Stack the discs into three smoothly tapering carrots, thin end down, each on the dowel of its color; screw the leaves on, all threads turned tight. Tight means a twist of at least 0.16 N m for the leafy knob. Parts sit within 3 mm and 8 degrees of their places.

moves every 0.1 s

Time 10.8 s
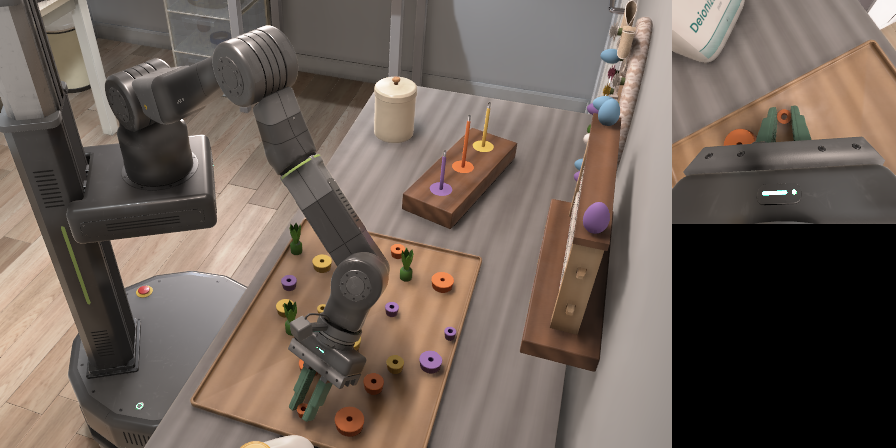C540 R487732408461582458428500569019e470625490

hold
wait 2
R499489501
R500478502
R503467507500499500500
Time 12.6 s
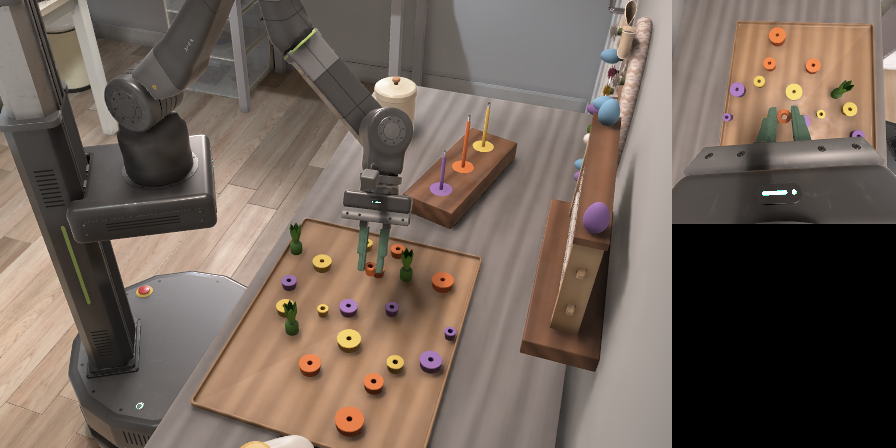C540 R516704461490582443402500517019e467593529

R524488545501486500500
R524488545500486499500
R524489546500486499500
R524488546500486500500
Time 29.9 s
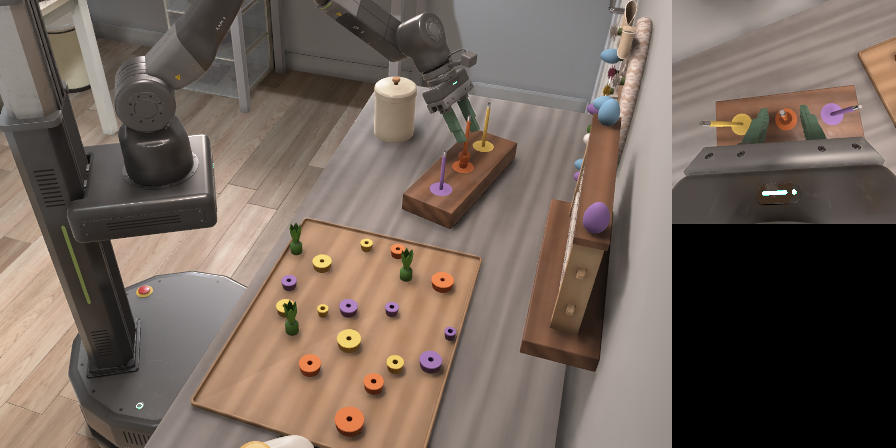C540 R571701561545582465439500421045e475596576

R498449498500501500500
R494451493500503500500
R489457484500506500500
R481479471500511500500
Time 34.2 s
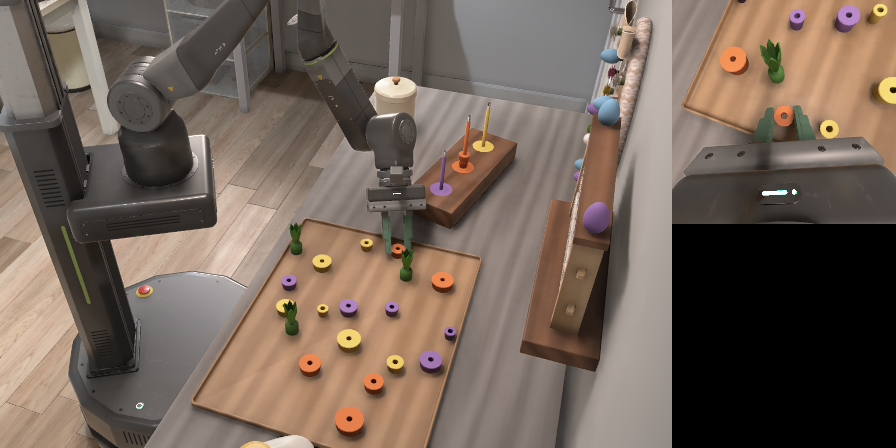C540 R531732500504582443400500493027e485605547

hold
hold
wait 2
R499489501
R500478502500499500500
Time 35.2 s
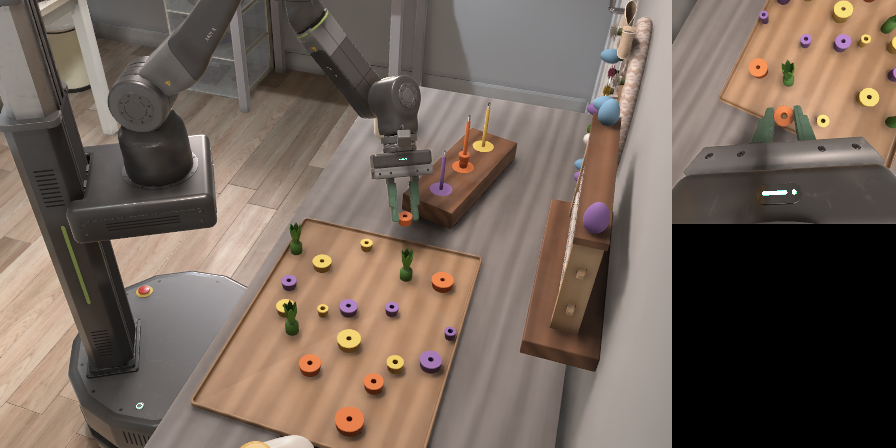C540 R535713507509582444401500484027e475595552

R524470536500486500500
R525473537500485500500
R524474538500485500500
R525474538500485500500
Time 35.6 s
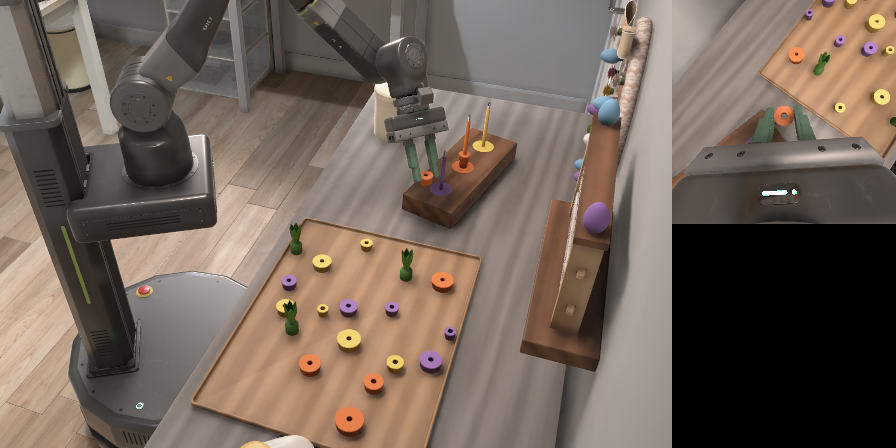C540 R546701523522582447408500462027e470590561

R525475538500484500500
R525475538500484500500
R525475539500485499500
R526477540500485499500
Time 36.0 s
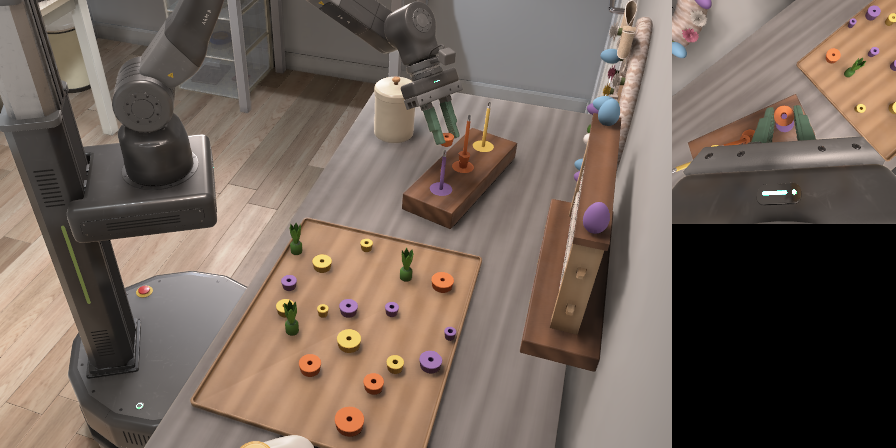C540 R558691541534582453419500441027e466587568

R526478540500484500500
R525480539500484500500
R522488535501486500500
R519497529501488500500
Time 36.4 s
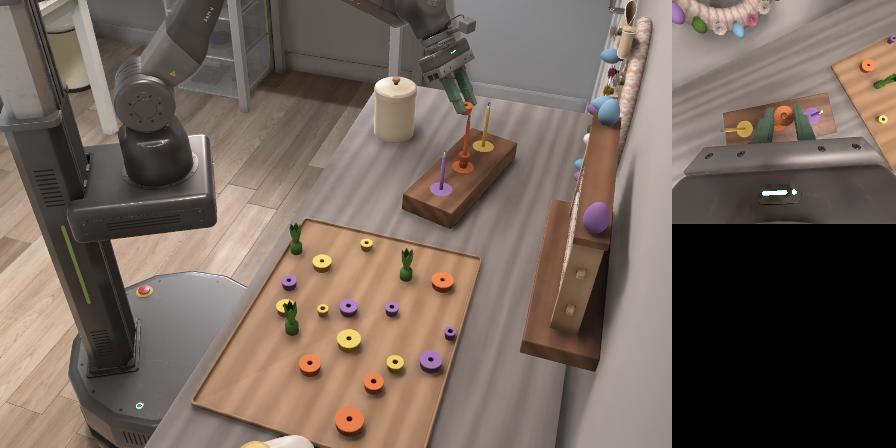C540 R569684557543582462435500424027e465588573

R512505518500492500500
R505509508
R501506502500499499500
hold
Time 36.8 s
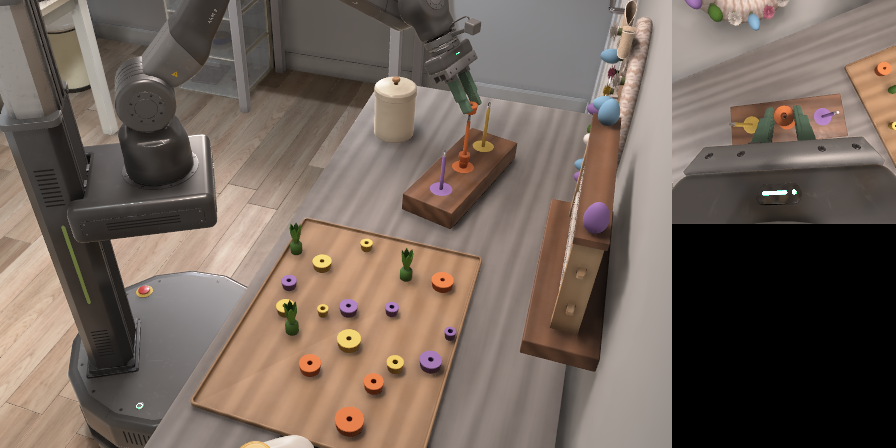C540 R571687561545582465439500421027e468590575

hold
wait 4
R499500499
hold
hold
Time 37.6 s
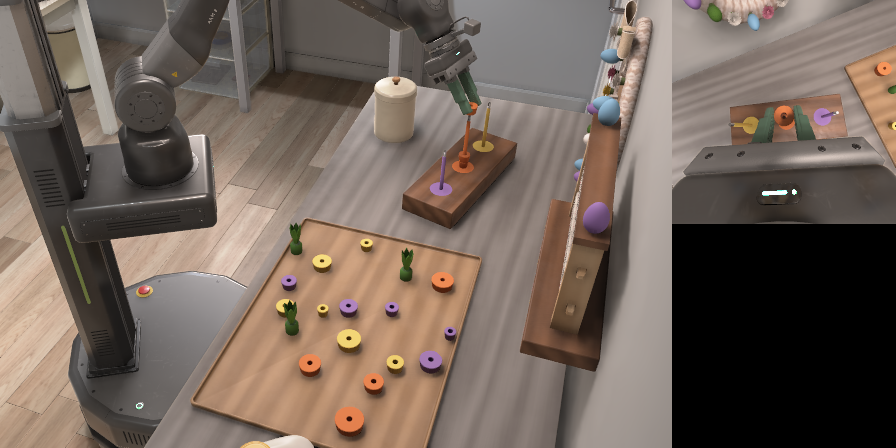C540 R571687561545582464439500421027e468590575

hold
R499501500
R499503500
R499506500
R499508500
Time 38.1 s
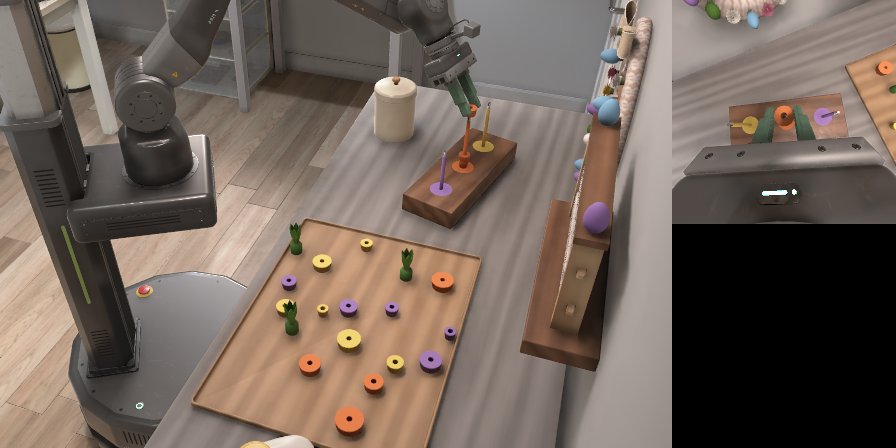C540 R571689561545582464439500421027e469590575

R499512500
R499515500
R499522500
R499529500
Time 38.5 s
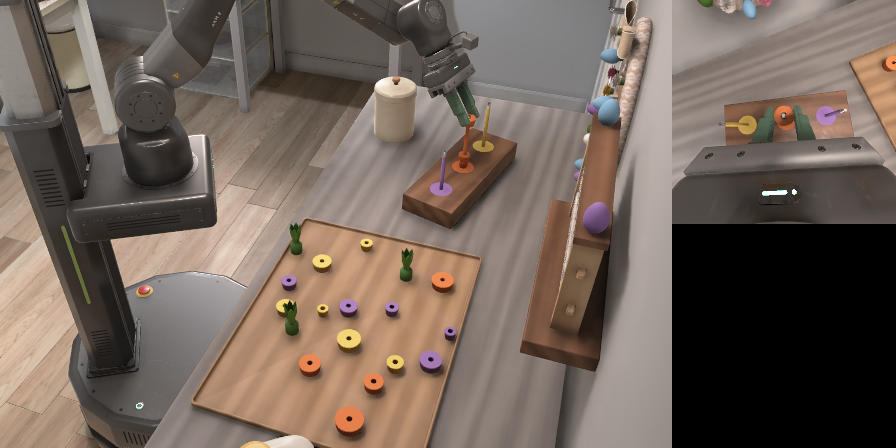C540 R571696561545582464439500421027e472593576

R499531500
R499530500
R499525499
R499517499
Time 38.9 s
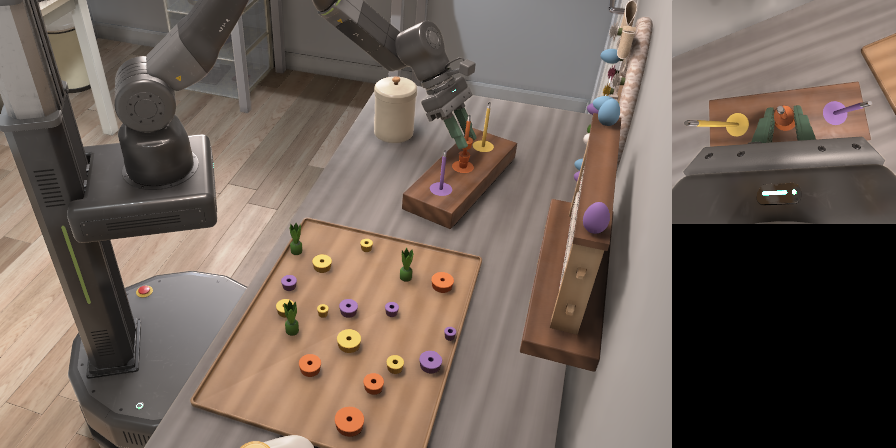C540 R571710561545582464439500421027e478599576

R499510500
R499506500500500500521
hold
hold
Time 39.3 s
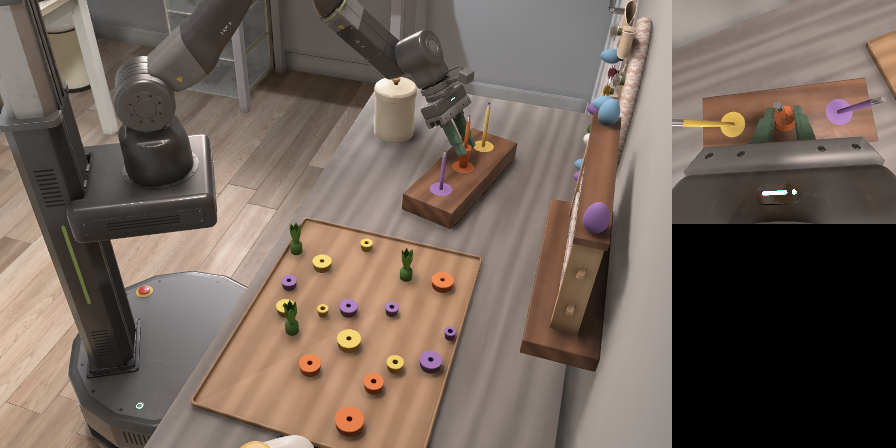C540 R571713561545582464439500421027e480601576

hold
hold
hold
hold
hold
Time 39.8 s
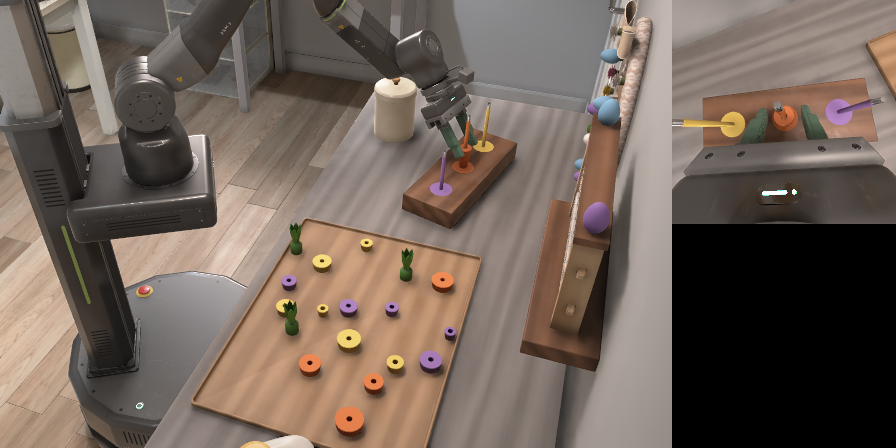C540 R571713561545582464439500421048e480601576

R499489500
R499477500
R499464500
R499456499
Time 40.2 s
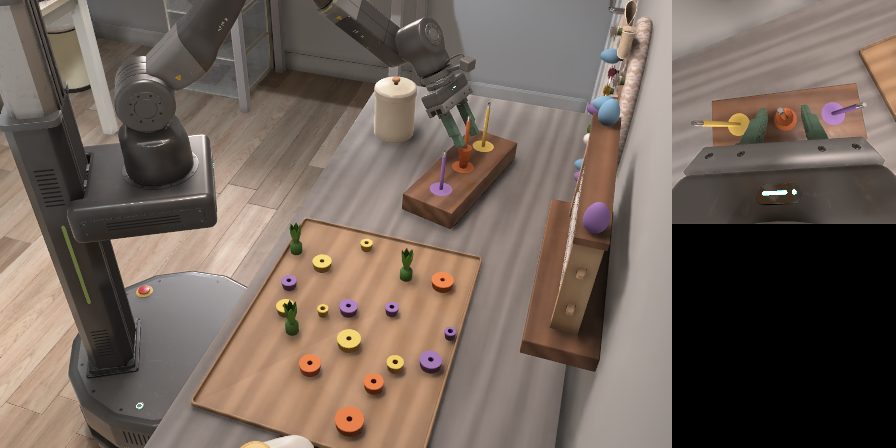C540 R571704561546582465439500421048e475596576

R497451496500501500500
R495452491500502500500
R489467475500505500500
R483485458500509500500
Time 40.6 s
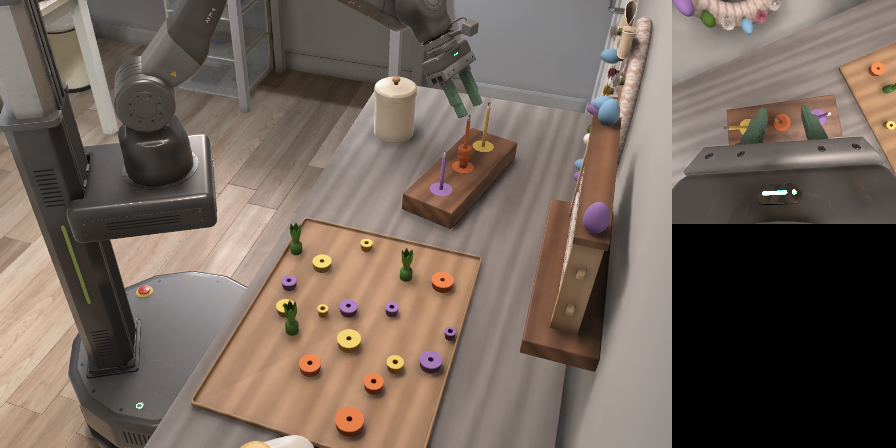C540 R569685555544582463436500423048e466588572

R480500450500511500500
R480509450500511500500
R480512450500511500500
R479512450500511500500
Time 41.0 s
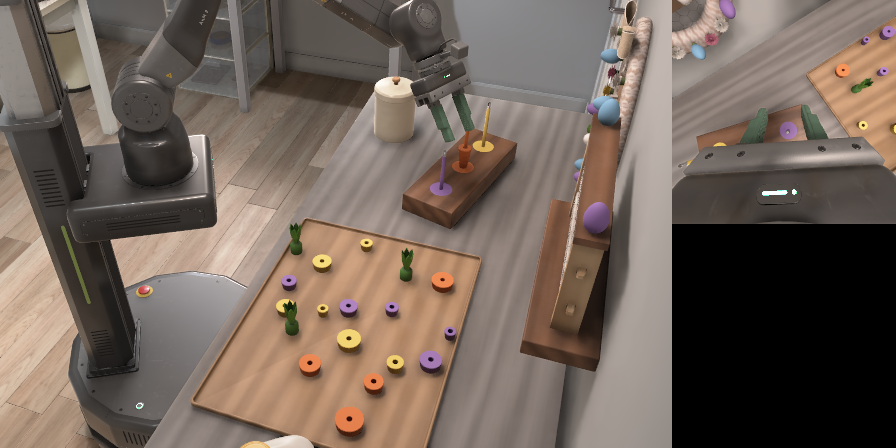C540 R561687536538582457425500434048e465586564

R479511450500510500500
R479512451499510500500
R479512451499511500500
R479512451500511500500
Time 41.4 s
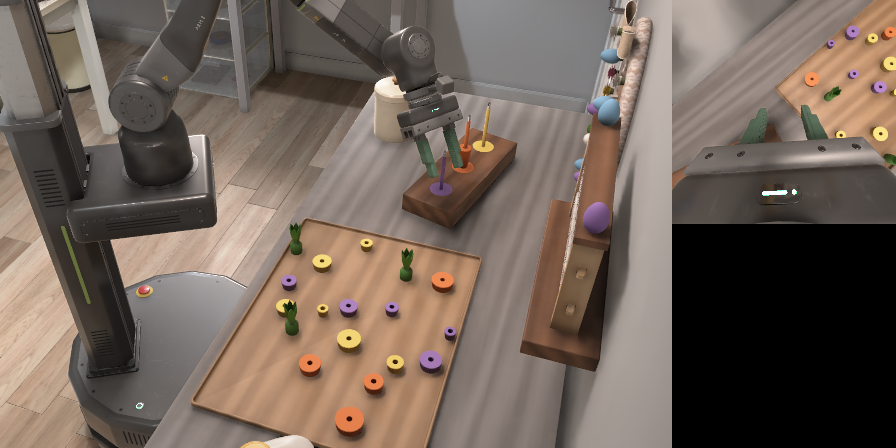C540 R552694511530582451414500448048e466587555

R479512451500511500500
R479512451500511500500
R479511451500511500500
R479511451499511500500
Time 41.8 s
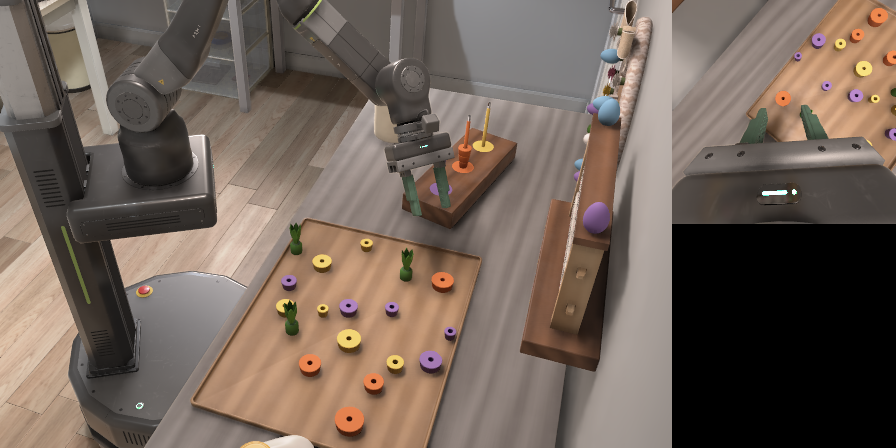C540 R543699488521582447407500463048e468589544

R479512452499510500500
R480512452500510500500
R480511452500511500500
R479511452499511500500
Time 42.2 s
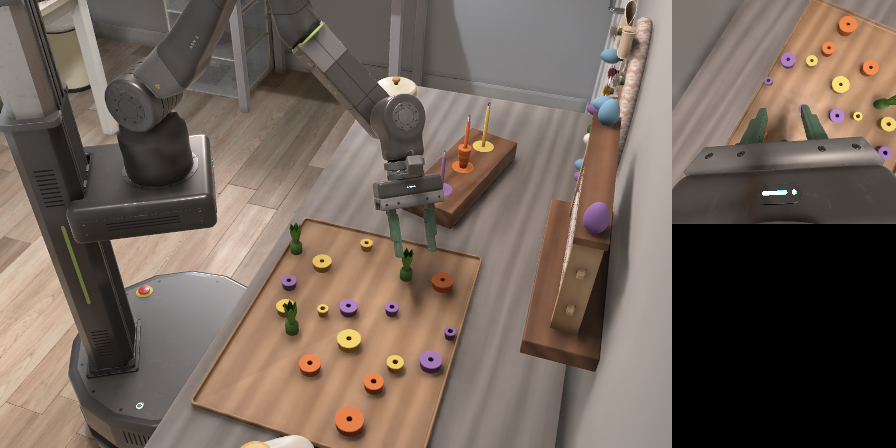C540 R534705466512582445402500479048e470594533

R479511452499511500500
R479511452500511500500
R479511452500510500500
R479511452499510500500
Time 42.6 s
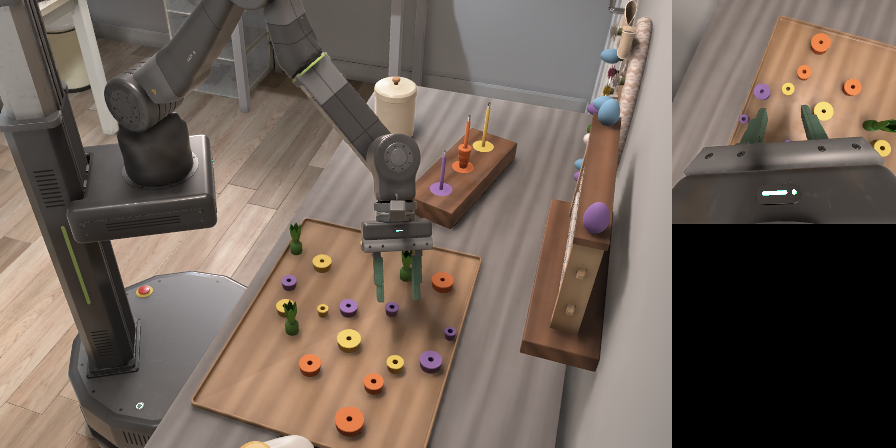C540 R526710447504582443400500494048e471601520

R480512452499510500500
R481513454499510500500
R484517463499509500500
R488521474500506500500
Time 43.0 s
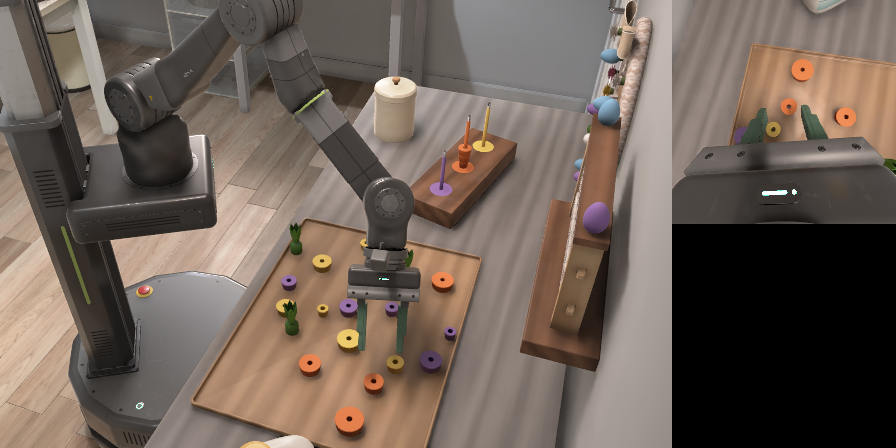C540 R517718424494582443401500510048e472610507

R492519485500503500500
R496514494
R499506499
hold
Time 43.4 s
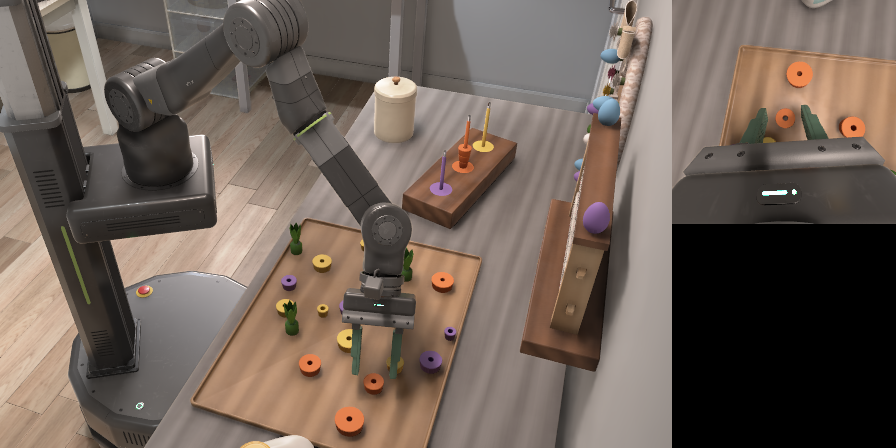C540 R516724420492582443401499513048e474615503

hold
R499499501
hold
hold
R499499502
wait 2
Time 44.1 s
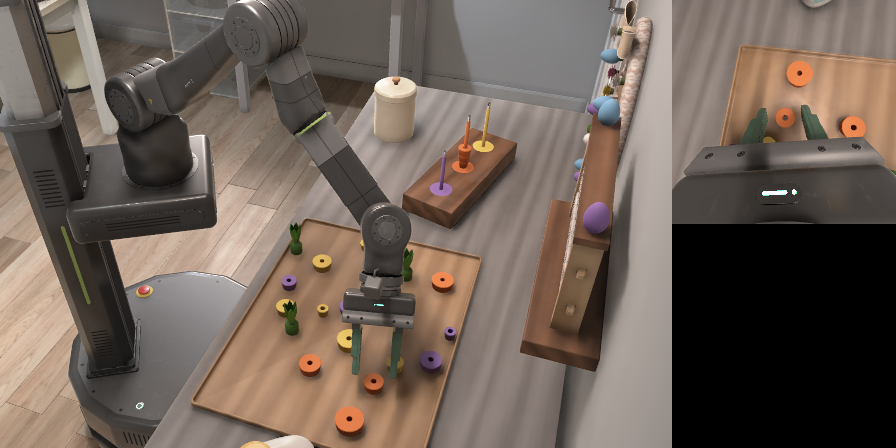C540 R515724420492582443401500513048e474615503

hold
R499503501
R499507501
R499512501500501500500
R499514500
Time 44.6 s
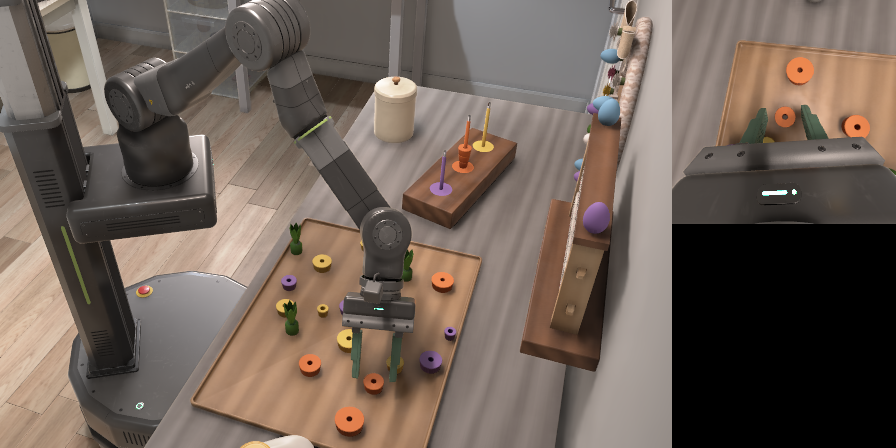C540 R515728421492582443401500514048e475617502

R499513500
R499508501
R499503501
hold
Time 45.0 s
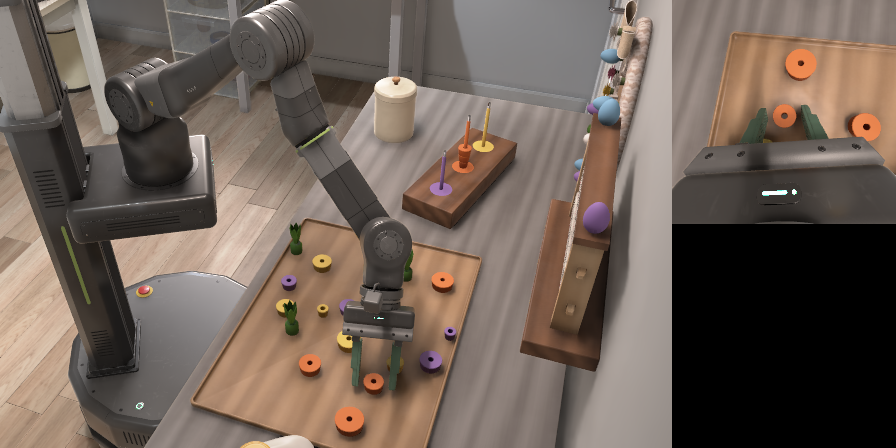C540 R515732420492582443401500514048e476620501

hold
R499499501500500499460
R499499501500500499460
R499499501499500500460
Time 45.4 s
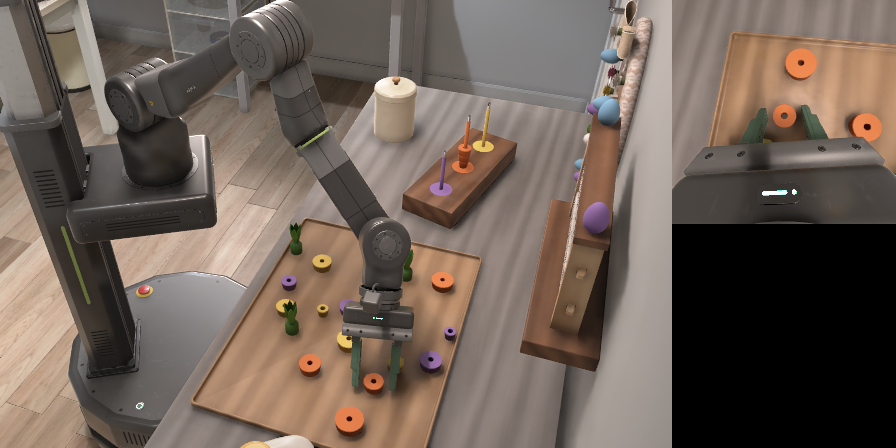C540 R515732420492582443401500514040e476620501

hold
R499499501500500500468
hold
hold
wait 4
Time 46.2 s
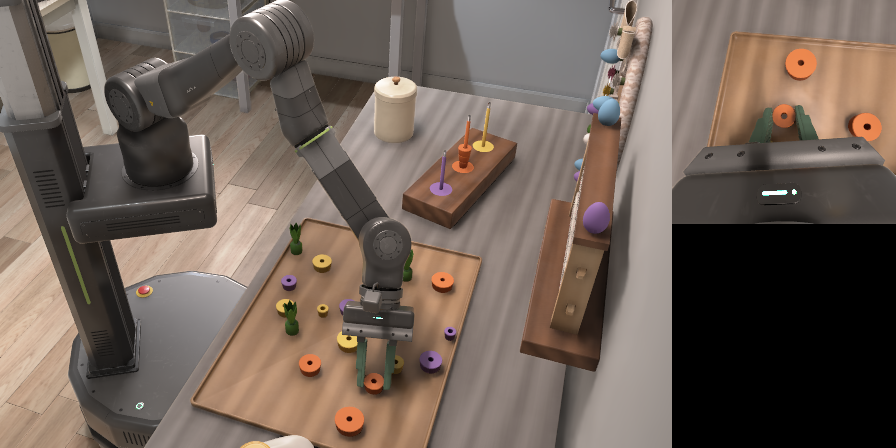C540 R515732421492582443401500514031e476620501

R499489501
R500477502500499500500
R502467507500498500500
R504463515500497500500
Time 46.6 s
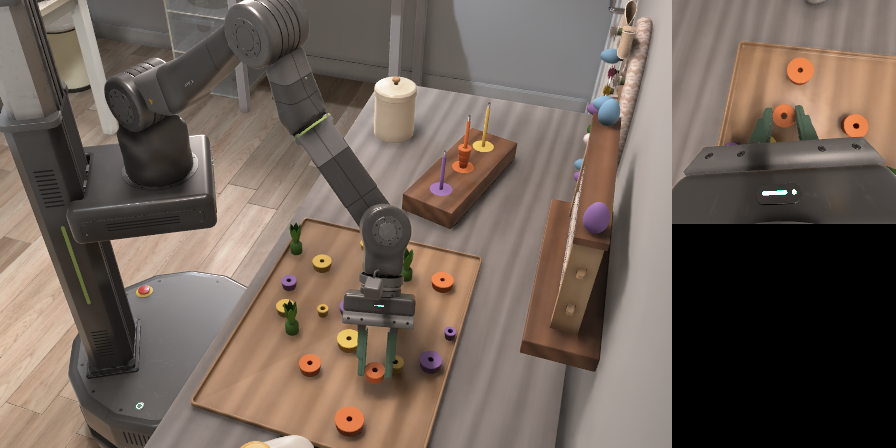C540 R516724422493582443401500512031e474614504

R510468528500495500500
R515476540500492500500
R518483546500490500500
R519485548500490500500
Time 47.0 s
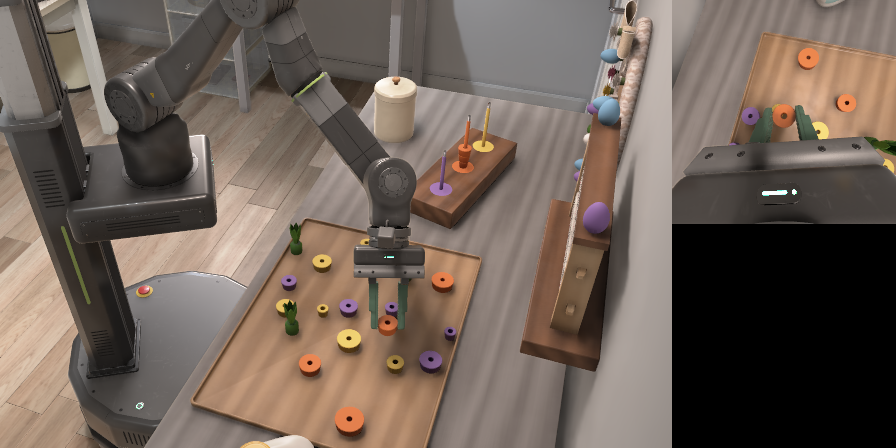C540 R522712438500582442400500501031e471603516

R519487548500490500500
R518487548500489500500
R518487548501489500500
R518486548501490500500
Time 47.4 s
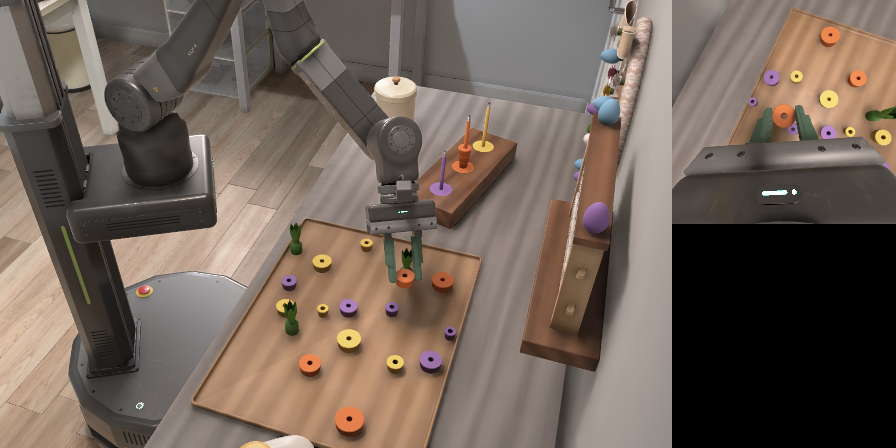C540 R531707459509582443401500485031e470596528

R518486548500490500500
R518487548500490500500
R518487549500490500500
R519486549500490500500
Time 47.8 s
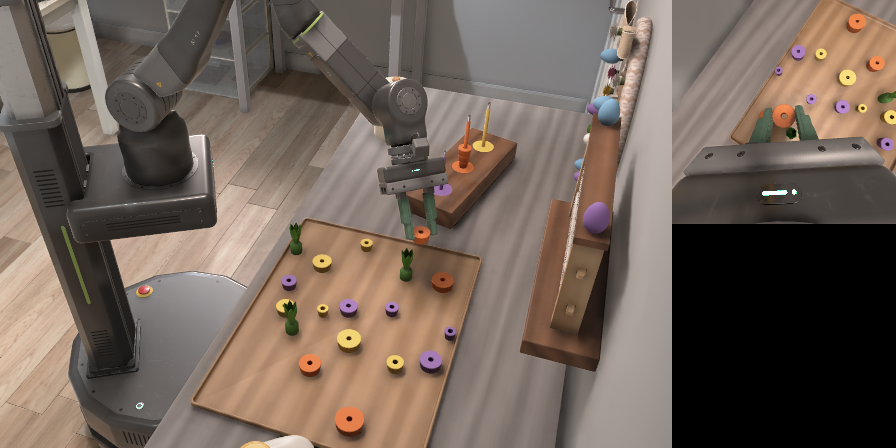C540 R539701480517582445405500470031e469591540

R518487548501489500500
R518487548501489500500
R518486548500490499500
R519486549500490499500
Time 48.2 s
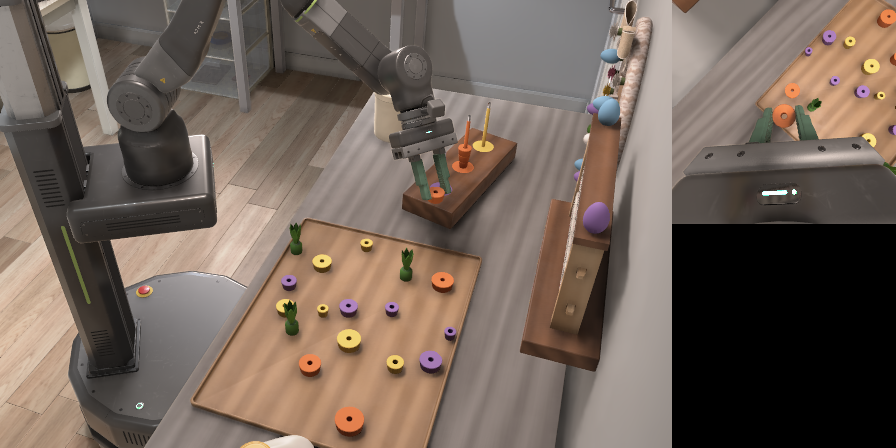C540 R548695502526582449411500455031e466588551

R518487549500489500500
R518487548500489500500
R519486548501490500500
R519486548501490500500
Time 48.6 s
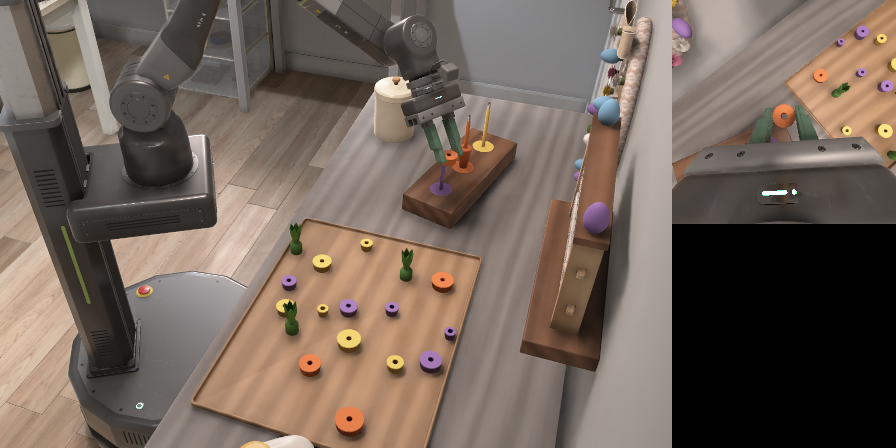C540 R556690524534582454419500441031e465586560

R518487549500490500500
R518487549500489500500
R519487548500489500500
R518489547500490500500
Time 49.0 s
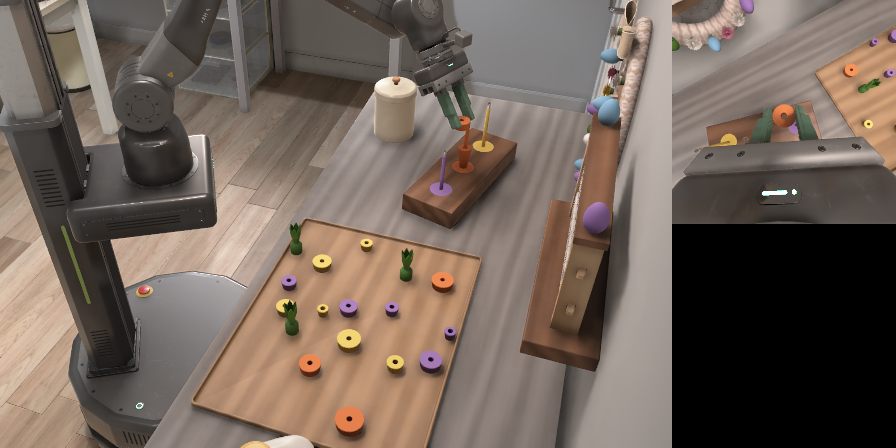C540 R565684545541582459430499429031e464587569

R516496541501491500500
R512503533501493500500
R507509520500495499500
R503511509
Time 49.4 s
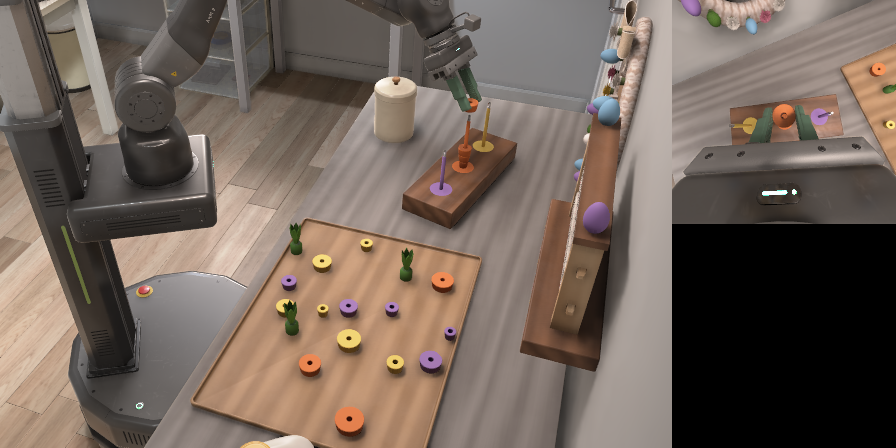C540 R571685560545582464438500421031e467589574

R501507503
R499502501
hold
hold
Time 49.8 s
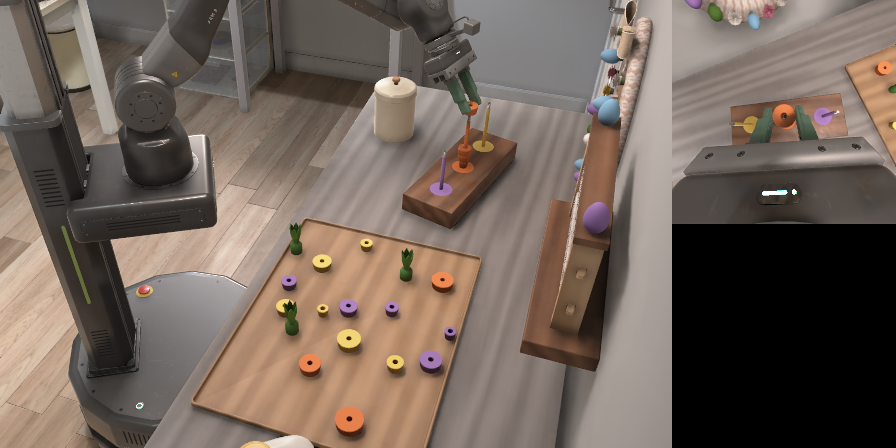C540 R571687561545582465439500421031e468590575

hold
hold
R499499498
hold
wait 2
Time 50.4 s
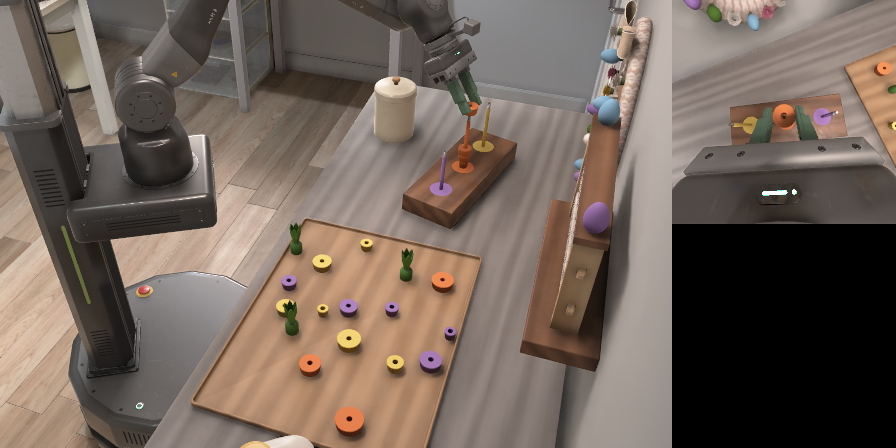C540 R571687560545582465438500421031e468590575

R500501500
R500503500
R500505500
R499507500
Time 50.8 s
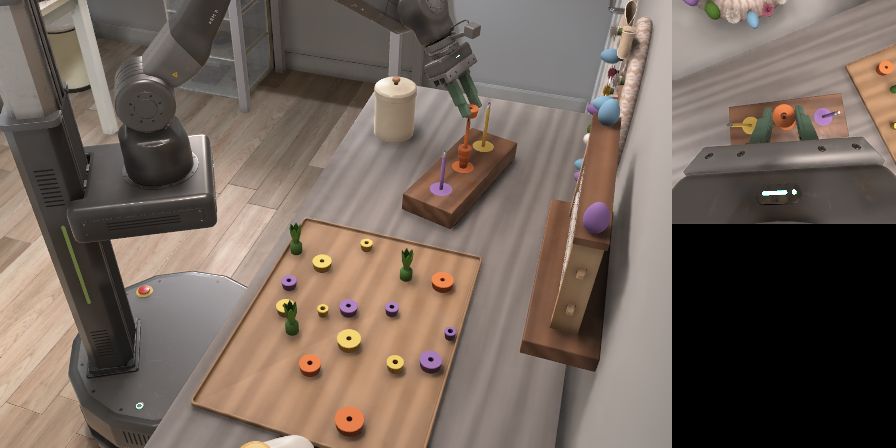C540 R571689561545582464438500421031e469590575

R499510500
R499512500
R499518500
R499523500
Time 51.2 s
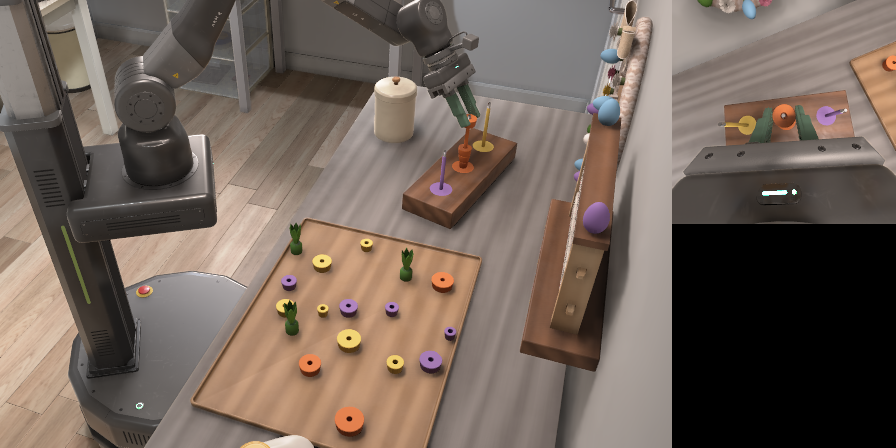C540 R571696561545582464438500421031e471593575

R499526500
R499525500
R499521499
R499515499
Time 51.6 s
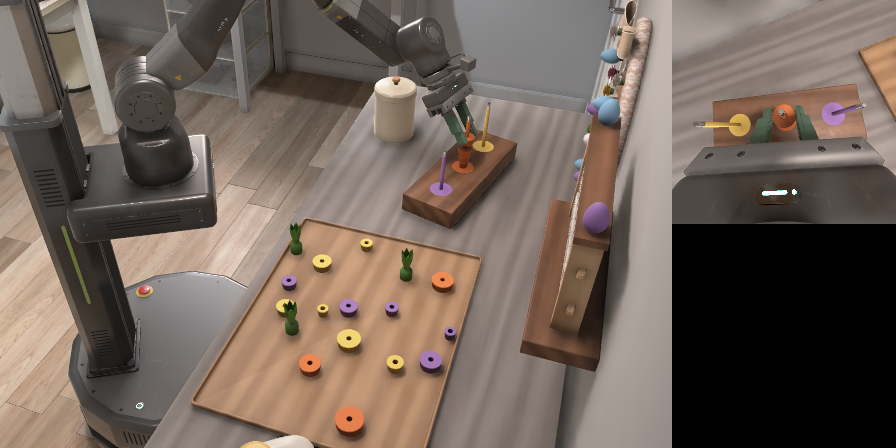C540 R571707561545582464438500421031e476597576

R499509499
R499505500500500500521
R499502500
hold
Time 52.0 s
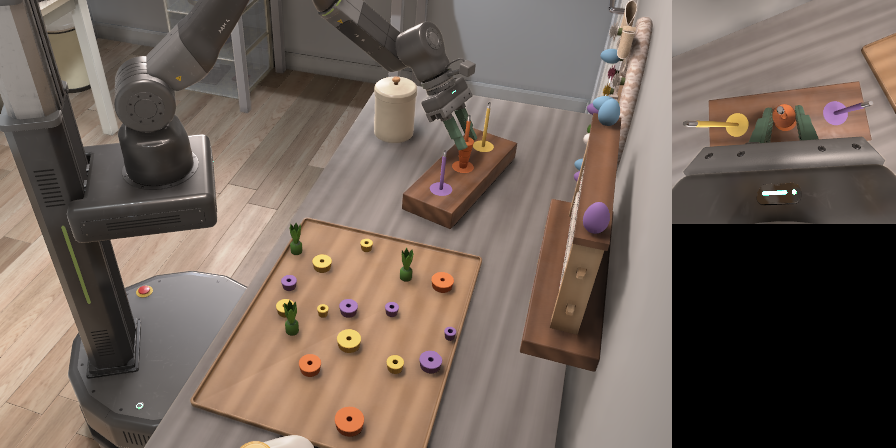C540 R571709561545582464438500421031e478599576

hold
hold
hold
hold
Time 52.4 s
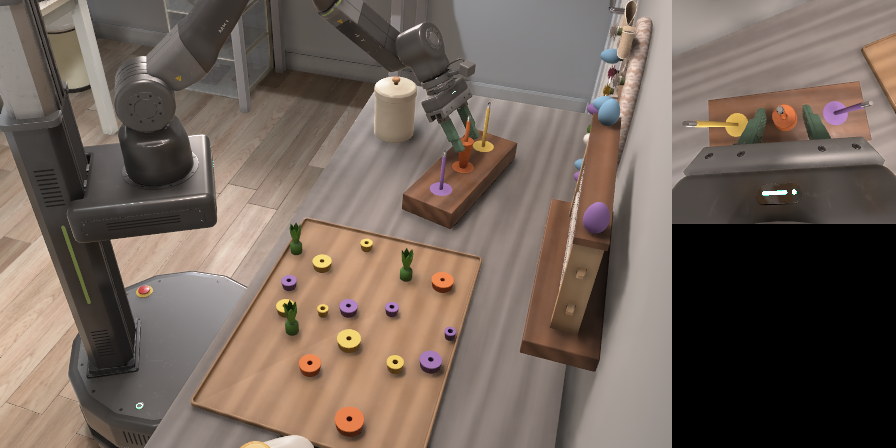C540 R571709561545582464438500421052e478599576

hold
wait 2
R499489499
R499477499
R499465500
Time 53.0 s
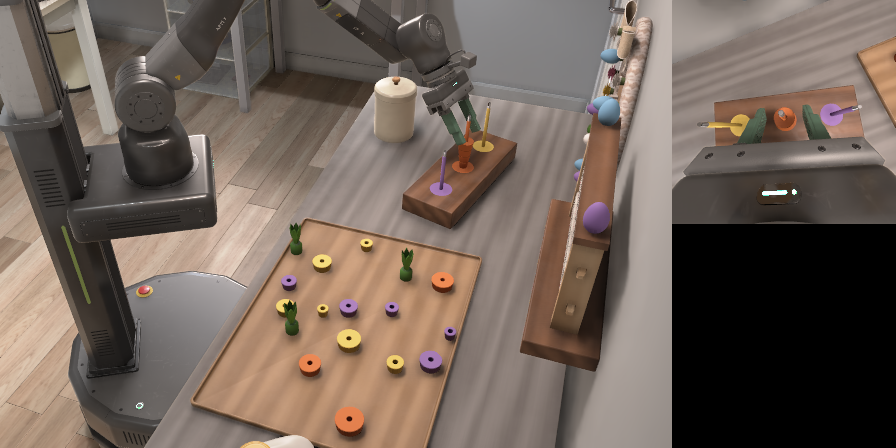C540 R571702560545582464438500421052e476597576

R498458498
R494454492500503500500
R488458482500506500500
R480476469500511500500
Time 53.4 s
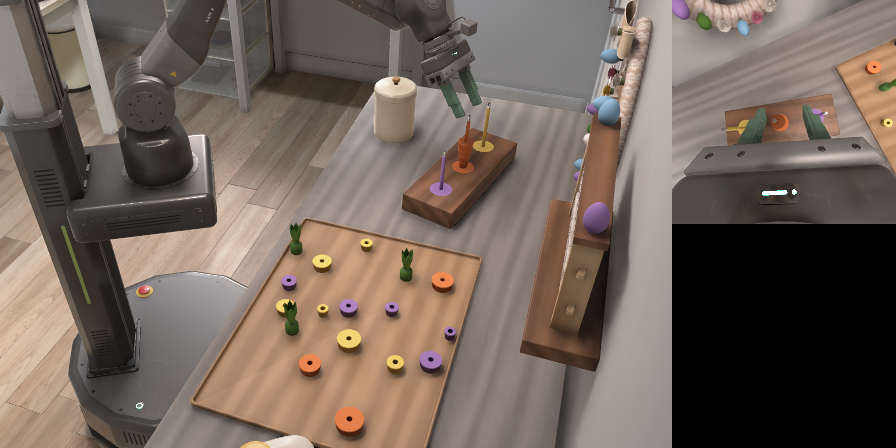C540 R568684555543582462434500425052e466588573

R473495458500514500500
R470506454500516500500
R470510453500516500500
R470512454500516500500
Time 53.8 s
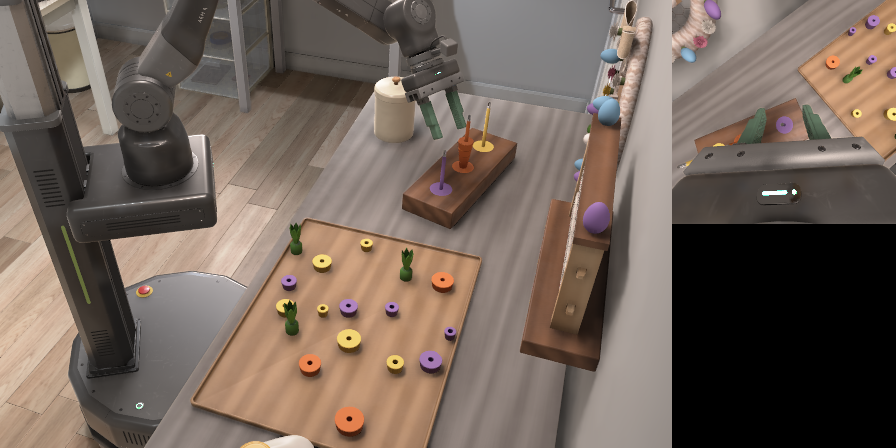C540 R555687534533582453418500443052e462585566

R470512454500516500500
R470512455499516500500
R470512455499516501500
R471512455500516500500
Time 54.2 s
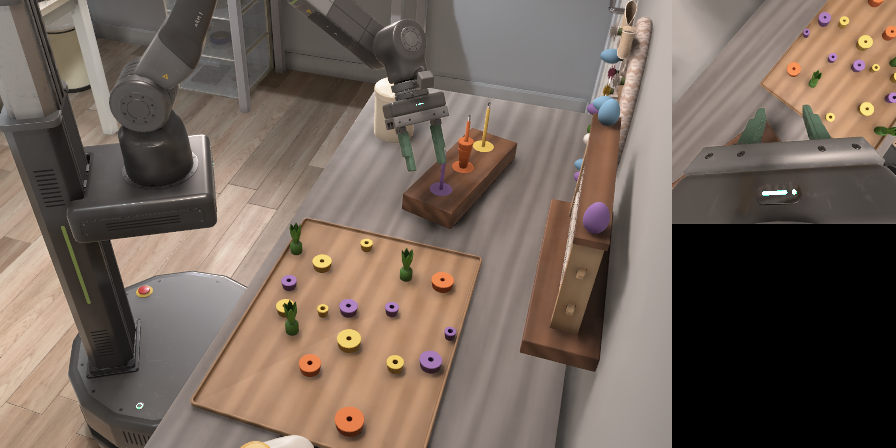C540 R542693514520582446406500465052e463585559

R471512455500515500500
R470512455500515500500
R470512456500516500500
R471511456499516500500
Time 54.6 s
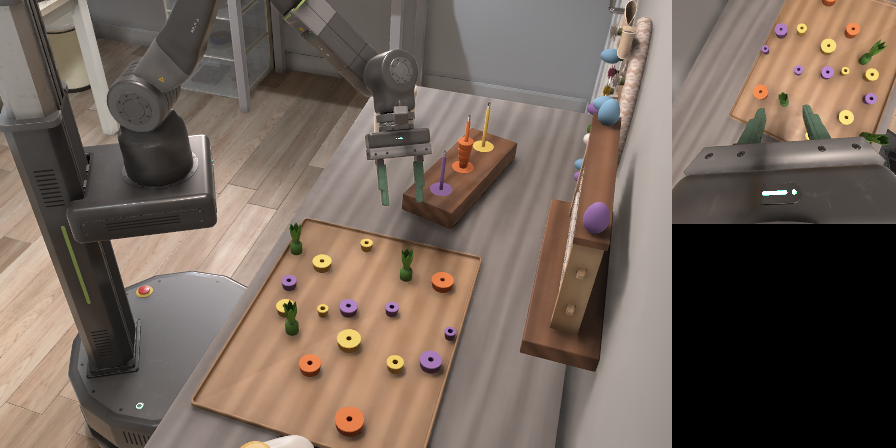C540 R530699494507582443401500488052e464586550

R471511456499515500500
R470511456500515500500
R470512456500516500500
R470512456500516500500
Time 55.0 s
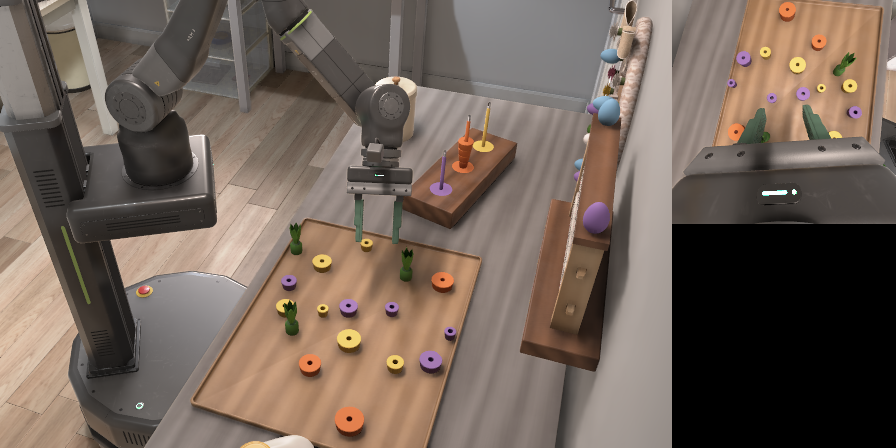C540 R517704474493582444401500512052e466589539

R471511457499515501500
R471511457499515501500
R471511457500515500500
R470511457500516500500
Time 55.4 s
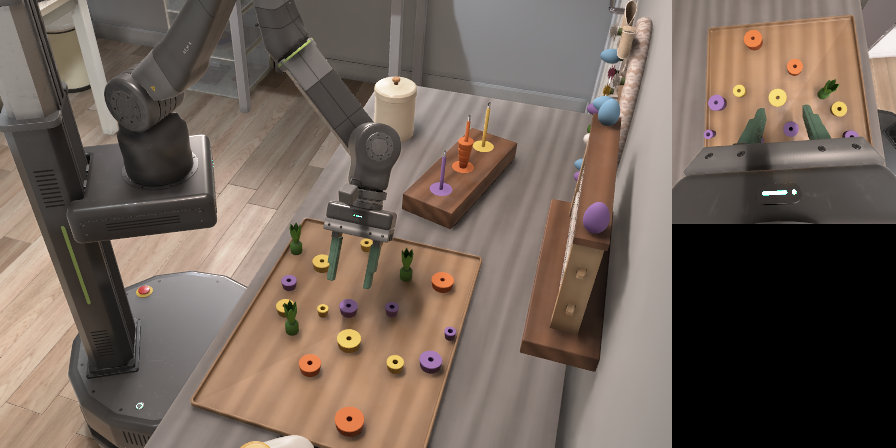C540 R504710454480582447406500535052e467594526

R471511457499516500500
R472512458499515500500
R472513460500514500500
R477517467500512500500
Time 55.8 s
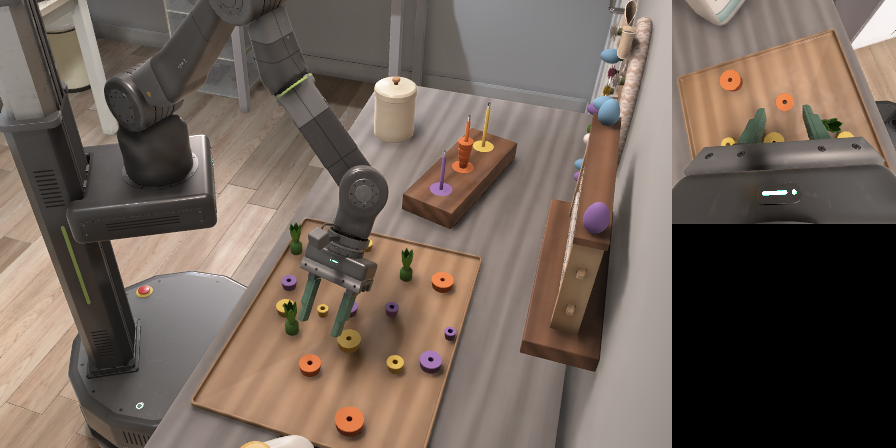C540 R492716435468582453417499556052e467602512

R484521476499509500500
R491519487499505500500
R495514495
R498507499
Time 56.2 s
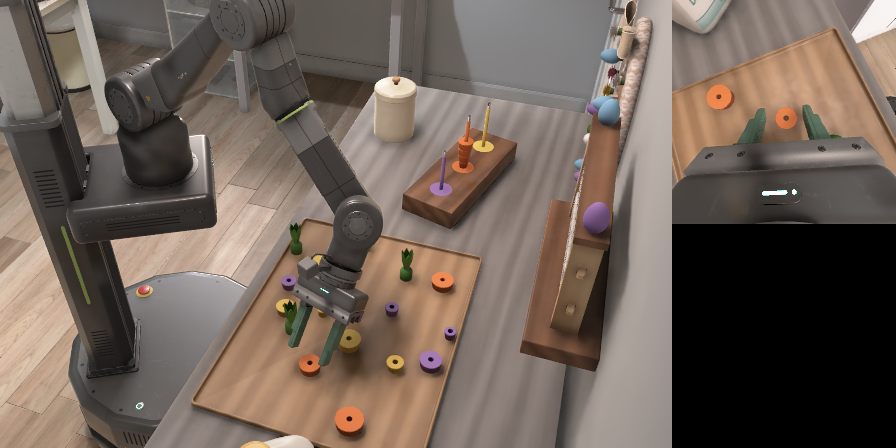C540 R489724430465582455421500561052e469609504

hold
hold
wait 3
R499498502
hold
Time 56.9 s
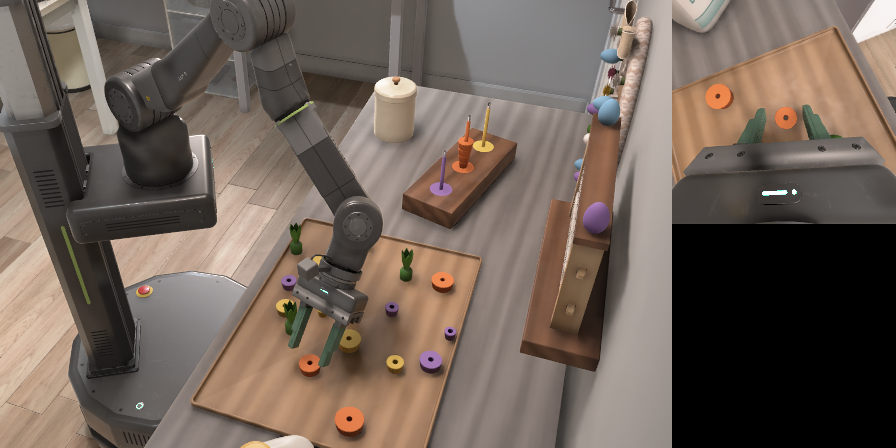C540 R489724430465582455421500561052e469609504

R499499501
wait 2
R499503501
R498508501
R498513501
